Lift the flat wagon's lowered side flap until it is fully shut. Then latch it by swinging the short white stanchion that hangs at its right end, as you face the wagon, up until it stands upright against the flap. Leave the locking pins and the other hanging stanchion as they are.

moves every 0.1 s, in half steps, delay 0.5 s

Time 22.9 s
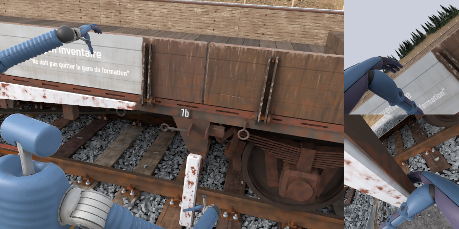C525 R543853636410535527543552574116t515473639i525620639m507619641r492625634e524791498 L394588677531568567481573434116t515527639i523390643m506389642r490388638e265621587

R469430401475504527500i495483504m500482502r497472505e538462407
R467422401473504529500i494482504m500482502r497470505
R466416405473504529500m500481501r497469505
R466410409473504527500i493483504m500480501r497468505
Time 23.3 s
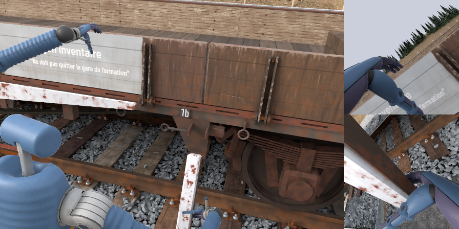C525 R539843618406525523534566567116t515473639i526616640m506617641r490622634e531788479 L394587676531568567481573435116t515527639i523390643m506389642r490388638e265621587

R466404413475506527500i493483504r497467505
R466398417475506527500i493483504m499480502r497467505
R466394423473506525500m499480502r497467505
R466388429473506523500i494482504m498479502r497466504e536410441
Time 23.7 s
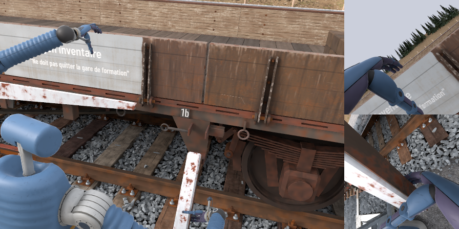C525 R536829601403513522524579557116t515473639i525613641m506616641r490619634e538779460 L394587677531568567481573434116t515527639i523390643m506389642r490388638e265621587

R468382435473508523500e537398443 L492496492
R468378439473508521500i494482504m498479502r497467504e537388453
R469374447472508519500e531388461
R471370453472508517500m497479502r497468503e517420466 L492494494
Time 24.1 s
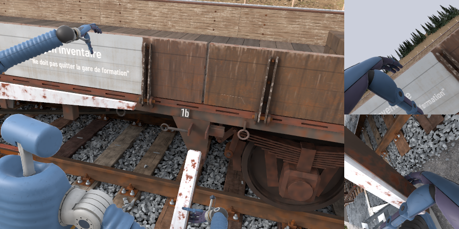C525 R532811587403504526516588546116t515473639i523612642m507613641r490615636e545766444 L394587677531568567481573434116t515527639i523390643m506389642r490388638e264621587

R471366459472508517500i495481504e509438470
R471364465472508517500e507448478
R473360475472506515500
R475358481474506515500i496480504m496480502
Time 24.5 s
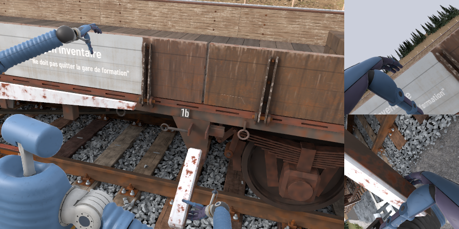C525 R530790578405500532511594533116t515473639i523612642m507612642r490613637e552743432 L394588676531568567481573434116t515527639i523390643m506389642r490388638e264621587

R478356489474506513500i496479504m496480501
R478354497474504513500
R482352504474504513500i496478504
R484352510476506513500i495477504m498480501r499473501
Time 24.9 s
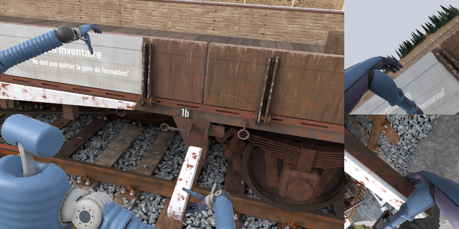C525 R529768573408500538508598519116t515473639i522613642m507611642r489611638e552734425 L394587677531568567481573434116t515527639i523390643m506389642r490388638e264621587

R484354516476506513500i495476504
R487354522478506513500r500475501
R491354530480506511500i496475504r500476502 L492496494
R491354536482508510500m499481501r501477502
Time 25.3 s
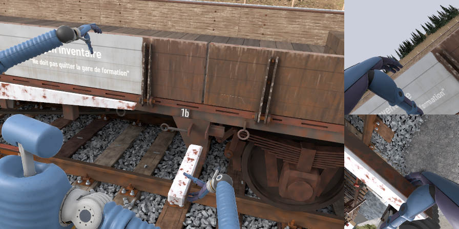C525 R528745573409502542504600505116t515473639i523614641m505611642r488609638e554728427 L394587676531568567481573434116t515527639i523390643m506389642r490388638e264621587

R493356542482510510500i496473505r501479502e511374556
R495360546484510508500i496472505m500481500r501480502
R497364554486510508500i496471505r501482502
R500364560490512506500i496470505m501482500r501483502
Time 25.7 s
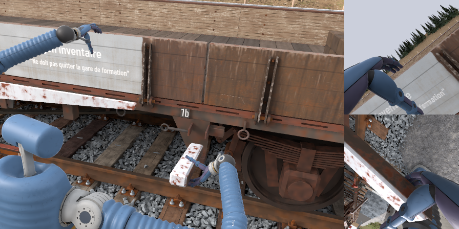C525 R530723579411504545501600492116t515473639i523614641m505611642r488607638e558711434 L394587676531568567481573435116t515527639i523390643m506389642r490388638e264622587

R502366564492514506500r501485501
R502370568494516504500i497469505m501483501r501488501
R504374574496516502500i498467505r501490501
R506378578500518502500r501492501e478412573
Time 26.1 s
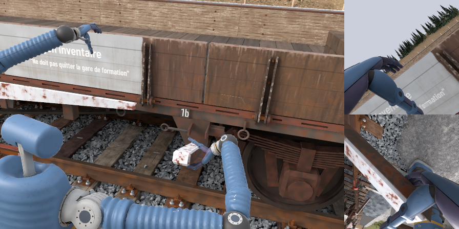C525 R532702588413507549497598481116t515473639i522615641m505610642r488605639e559689444 L394587676531568567481573435116t515527639i523390643m506389642r490388638e264622587

R508382584502520500500i500466505r501494501e476422573
R508388586504520498500m501484501r501497500e476436573
R508392590508520498500i501464505r501499500e480456577
R512398594512522498500r501502500e482470576
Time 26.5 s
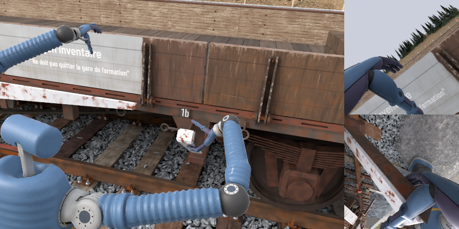C525 R535683601417511555496597475116t515473639i520616640m505610642r489602639e556668456 L394587676531568567481573435116t515527639i523390643m506389642r490388638e264622587

R515404598514524498500i502462506r501504499e480470575
R515410602518524496500i502461506m502484502r500507499e482480574
R515418604520524495500i504459505r499508498e480482575 L494496498
R515424608526526493500t494502500i507456506r499506499e476480569
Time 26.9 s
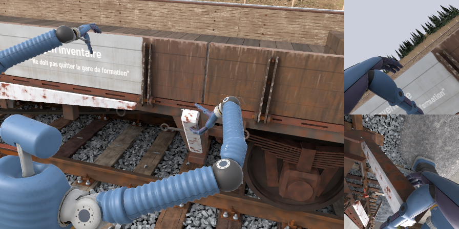C525 R539666617425515564496596473116t515473639i519619640m505610642r490601639e552655471 L393587676531568567481573435116t515527639i523390643m506389642r490388638e264621587

R513430610532528491500m505480503r500504499e476480561
R513442610534528489500t491504502i510455507m505478503e479488555
R517456598530524491500t499500501i505462505m504488501
R518466590528522493500t501500500m504496500e489510550
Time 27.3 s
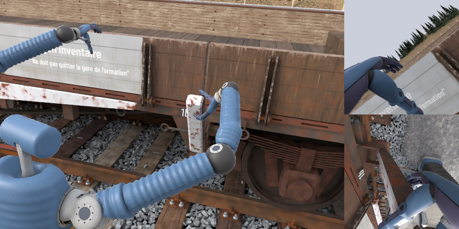C525 R545654635435516574495597475116t523470638i514623638m501614641r490608638e547649486 L394587676531568567481573435116t515527639i523390643m506389642r490388638e265621587

R518476580526520493500i506468503m503502500e497524550
R518480572524516495500m500513499
R516482564520512495500i507473502m499515498
R511484556518508496500i507477502m499512498
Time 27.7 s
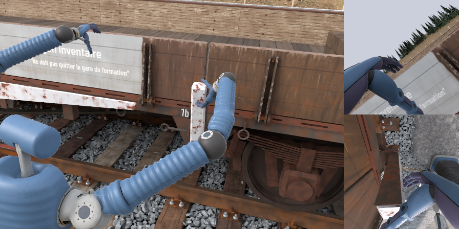C525 R549645656448511585497599486116t513473639i519611642m506596644r490611637e541643500 L392587676531567567482573435116t515527639i523390643m506389642r490388638e265621587

R509486552516506496500i510478502
R509492554i512477503
R507496550i515476504
Ri517474504m502500500 L500504512
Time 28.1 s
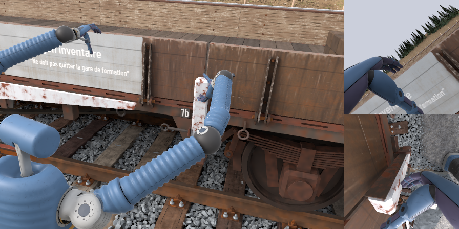C525 R553642669457506590498600493116t515473639i516605643m505607643r490611637e539645509 L394587675531567567481573435116t515527639i523390643m506389642r490388638e266621587

R503500542i519474504 L500502510
R501500538i520475504
R501498532i522475505m502500501
Ri522476505
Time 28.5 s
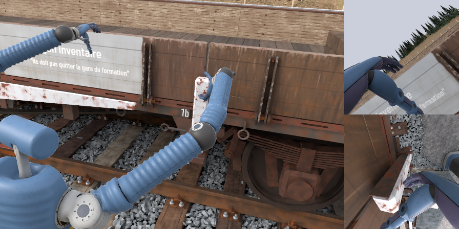C525 R554641671458508590498600491116t515473639i512609641m502611642r489612637e535645516 L393587674531567567482574435116t515527639i523390643m506389642r490388638e266621588

R499498532m501501500
R499498532i522477505
hold
hold
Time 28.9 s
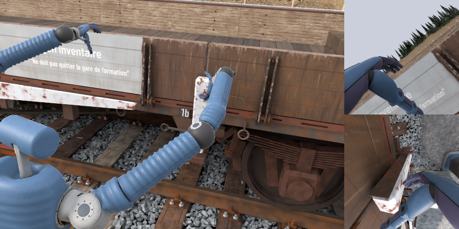C525 R555641672458508590498599490116t515473639i512608641m502610642r489611637e535645517 L393587675531567567481573435116t515527639i523390643m506389642r490388638e266621588

Ri523477504m501500500
Ri523478504
hold
Ri524478504m501500500
Ri524479504 L498500506
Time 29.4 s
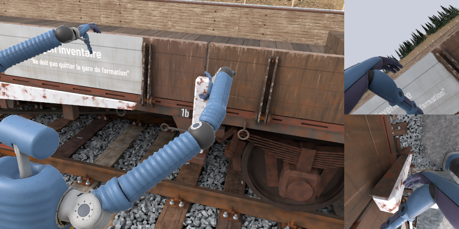C525 R555641672458508591498600491116t515473639i511609642m501612642r489611637e535645517 L393587675531567567481573435116t515527639i523390643m506389642r490388638e266621588

hold
hold
Ri525480504m500500501
hold
Rm502500500
hold
Ri525481504
Rm500499500
hold
Ri526481503
hold
hold
Ri526482504
hold
hold
hold
Ri526482505
hold
hold
Rm500499500
Ri527482504
hold
hold
hold
Ri527483504
hold
hold
Rm500499500
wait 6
Ri528484504
hold
R499502534
R501502540
R501502540m500499500
Ri529483504m500499500
hold
Ri530482504
hold
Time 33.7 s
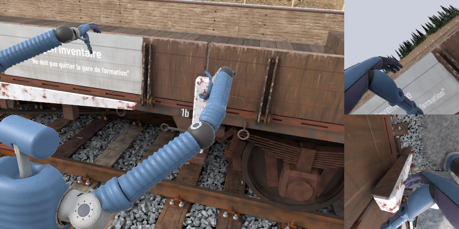C525 R555641673458508591498600491116t515473639i510611641m500612642r488612637e535645518 L393587675531567567481573435116t515527639i523390643m506389642r490388638e266621588

Rm500499500
Ri530481504
hold
Ri531481505m500499501
Rm499499501
Ri531480505
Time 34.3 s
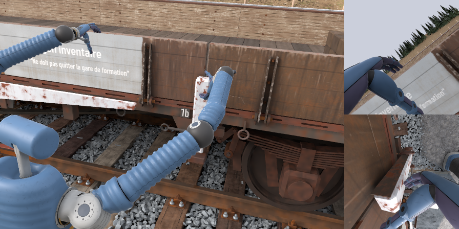C525 R555641673458508590498600490116t515473639i509612640m498613642r487612637e534645519 L393587675531567567481573435116t515527639i523390643m506389642r490388638e266621588

hold
hold
Ri531479505
hold
hold
Ri531479505
Ri531478505
hold
hold
Rm499498500
Ri531477505
hold
Rm499499500
hold
hold
hold
Ri532477506
Ri532476506
hold
R497504536i532476505m498499500
hold
Ri532476504
hold
hold
Ri533476504
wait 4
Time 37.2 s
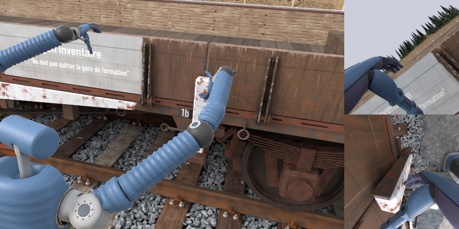C525 R555641673458508590499600490116t515473639i508611641m497612642r487611637e534645519 L393587675531567567481573435116t515527639i523390643m506389642r490388638e266621588

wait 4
Ri533475504
Rr502500500
Ri533475505
R499502536
R499502542
R499504546
R499504548
R499504550i534474505
R501504552i534473505
R501506552
R500504510500500500500i534471506
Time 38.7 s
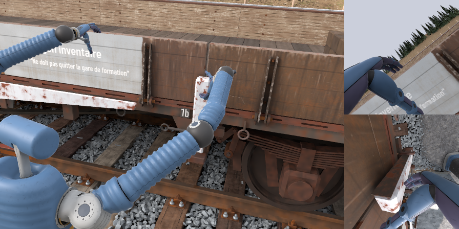C525 R556641674458508590499600490116t515473639i507612640m497612642r486611637e533645521 L393587675531567567481574435116t515527639i523390643m506389642r490388638e266621588

hold
Ri526475503
R502498516i523477502 L498496496
R502496516i523478502
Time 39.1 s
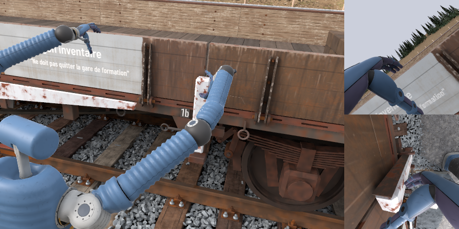C525 R556640675458510590498599488116t515473639i507613640m496613642r486612637e531645524 L393586674531567567482574435116t515527639i523390643m506389642r490388638e266621588

Ri522479502 L498498498
Ri521480503
Ri521481503r503501500
R504496516
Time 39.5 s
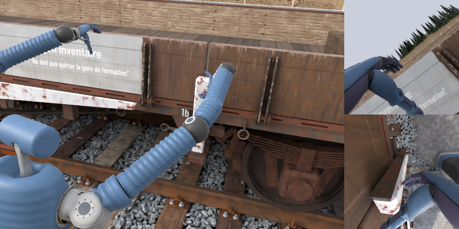C525 R555642675456516589496598480116t515473639i514607643m498612642r487611637e530644525 L393587677531568567482573434116t515527639i523390643m506389642r490388638e266621588

R504496516i521482503 L498498502
L498498500
Ri521483503
Ri521484503
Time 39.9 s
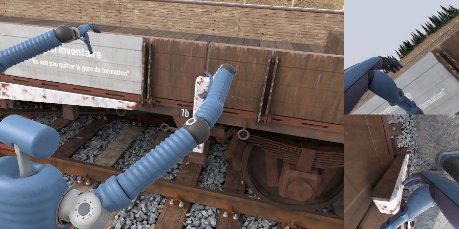C525 R555642674457514589496598482116t515473639i514607642m498612642r487611637e531644524 L393587675531567567481573435116t515527639i523390643m506389642r490388638e266621588

hold
Ri521485503
hold
Ri521486503
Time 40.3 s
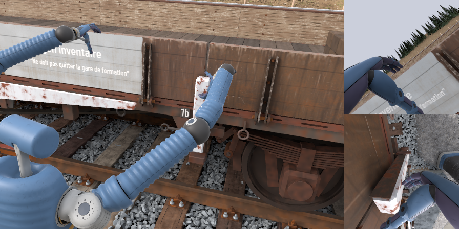C525 R555641674457514589496598483116t515473639i514608642m498612642r487611638e531644524 L393587675531567567481573435116t515527639i523390643m506389642r490388638e266621588

hold
Ri521487503
hold
Ri521488502
hold
Ri521488502
Ri521489503
hold
hold
Ri522489503
hold
Ri522490503
hold
hold
Ri522490502
Ri522491502
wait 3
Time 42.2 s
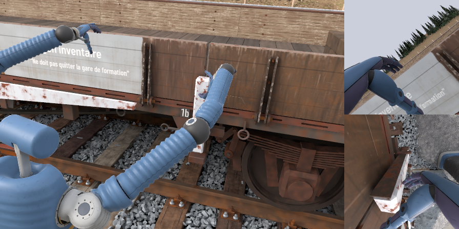C525 R555641675457513589496599483116t515473639i514610641m498612642r487611638e531644524 L393587675531567567481573435116t515527639i523390643m506389642r490388638e266621588

Ri522492503
hold
hold
hold
hold
Ri523492502
hold
Ri523493502
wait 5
Ri523494501
hold
hold
hold
R504502510
R504502490e531516463
R505502464e546520435
R506498436i519493502e556516411
R502494414i512494501
R495486396i495503500
R491488390i487506499
R489492394i486506499 L490496494
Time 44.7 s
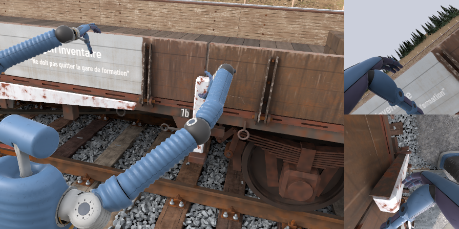C525 R555642673457513589496599484116t515473639i525611642m498612642r487611638e535646518 L393587676531568567482573435116t515527639i523390643m506389642r490388638e266621588

R489494400i491503499
R494498414
R496498428
R496498440 L498498500
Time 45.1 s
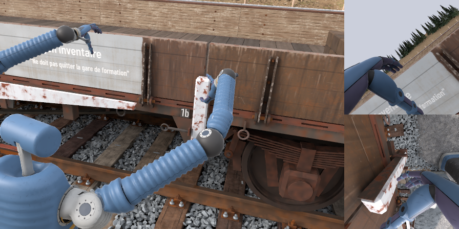C525 R556642656458510590498599488116t515473639i535607643m498612642r487611638e545648494 L394587676531568567481573435116t515527639i523390643m506389642r490388638e265621587

R495496450
R495496470
R494494488
hold
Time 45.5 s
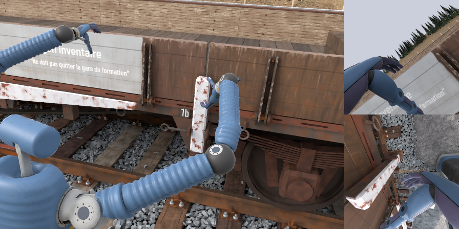C525 R554641634458509590498599489116t515473639i523611642m498612642r487611638e550652476 L393587676531568567481573435116t515527639i523390643m506389642r490388638e265621587

hold
hold
R498496496 L498496496
hold
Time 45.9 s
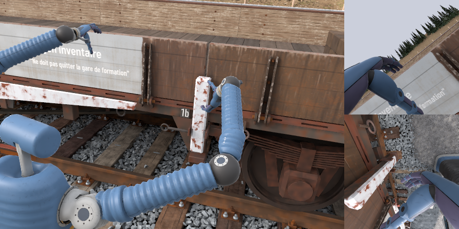C525 R554641628458509590498599489116t515473639i523611642m498612642r487611638e552655470 L393587676531567567481573435116t515527639i523390643m506389642r490388638e265621587

R496496494
hold
hold
L494498500
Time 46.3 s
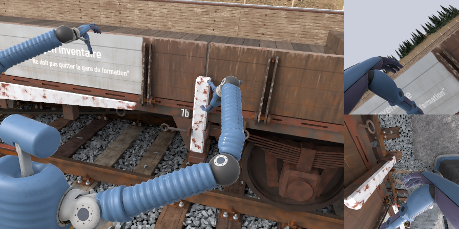C525 R554641628458510590498599489116t515473639i523611642m498612642r487611638e552655470 L393587676531568567481573434116t515527639i523390643m506389642r490388638e265621587

hold
hold
hold
hold
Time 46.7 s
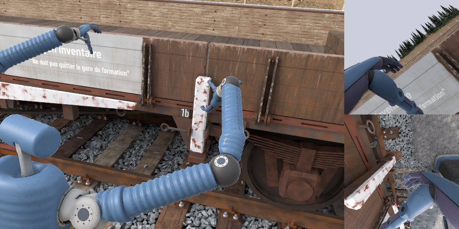C525 R554641627458509590498599489116t515473639i523611642m498612642r487611638e552655470 L393587676531568567481573435116t515527639i523390643m506389642r490388638e265621587

hold
hold
hold
hold
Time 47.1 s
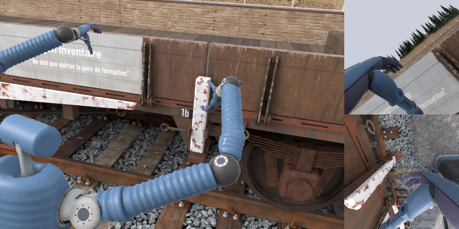C525 R554641628458509590498599489116t515473639i523611642m498612642r487611638e552655470 L393587676531568567481573435116t515527639i523390643m506389642r490388638e265621587

hold
hold
hold
hold
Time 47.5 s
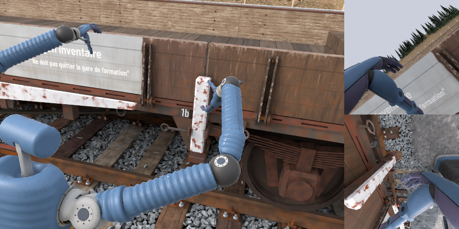C525 R554641628458509590498599489116t515473639i523611642m498612642r487611638e552655470 L393587676531568567481573435116t515527639i523390643m506389642r490388638e265621587

hold
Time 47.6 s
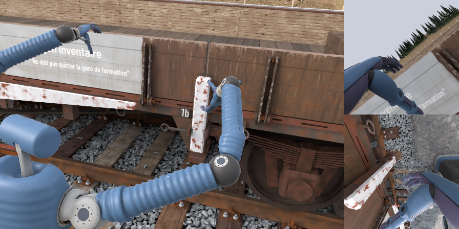C525 R554641628458509590498599489116t515473639i523611642m498612642r487611638e552655470 L393587676531568567481573435116t515527639i523390643m506389642r490388638e265621587

hold
hold
hold
hold
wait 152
done
